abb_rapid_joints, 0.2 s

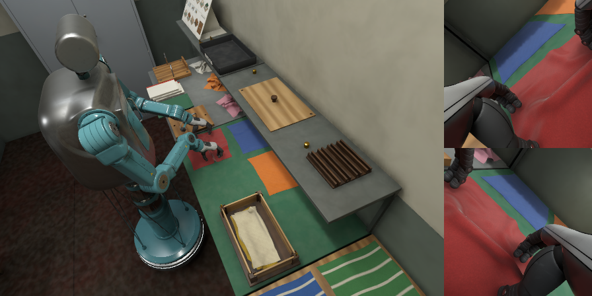R joints 15 3 -51 81 -19 -64 58, 405 -13 15, 0 0 -100, 100 1 0, 52, tips 15 13 124, 21 80 125, 4 81 125. L joints 9 25 -41 96 -4 -58 49, 412 168 24, 0 0 -100, -100 0 0, 61, tips 15 -9 124, 21 -85 125, 4 -85 125. Torso joints 428. Base. Camera 244 -928 1064, 16 66 -73, 93 -36 -12
T_ROB_R: MoveAbsJ [14.8,3.4,-51.5,81.2,-19.4,-63.6,58.0], vmax, fine, tool0;
T_ROB_R: g_MoveTo 52.5;
T_ROB_R: Set_thumb [15.0,13.3,124.5];
T_ROB_R: Set_index [20.8,80.5,125.1];
T_ROB_R: Set_middle [4.1,81.1,125.1];
T_ROB_L: MoveAbsJ [9.2,25.1,-41.2,96.3,-3.9,-57.6,49.1], vmax, fine, tool0;
T_ROB_L: g_MoveTo 60.6;
T_ROB_L: Set_thumb [14.8,-9.3,124.0];
T_ROB_L: Set_index [20.8,-84.7,125.1];
T_ROB_L: Set_middle [3.8,-85.1,125.4];
Set_torso [428.3];
Set_base [0.0,0.0,0.0];

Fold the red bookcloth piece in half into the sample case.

T_ROB_R: MoveAbsJ [14.8,3.3,-51.5,80.8,-19.7,-63.3,58.3], vmax, fine, tool0;
T_ROB_R: g_MoveTo 52.0;
T_ROB_R: Set_thumb [16.7,13.9,124.7];
T_ROB_R: Set_index [20.7,80.0,125.2];
T_ROB_R: Set_middle [4.1,82.1,125.2];
T_ROB_L: MoveAbsJ [8.7,24.7,-41.3,95.3,-5.2,-56.3,49.6], vmax, fine, tool0;
T_ROB_L: g_MoveTo 60.7;
T_ROB_L: Set_thumb [14.9,-9.3,124.0];
T_ROB_L: Set_index [20.9,-84.9,125.1];
T_ROB_L: Set_middle [3.7,-85.2,124.8];
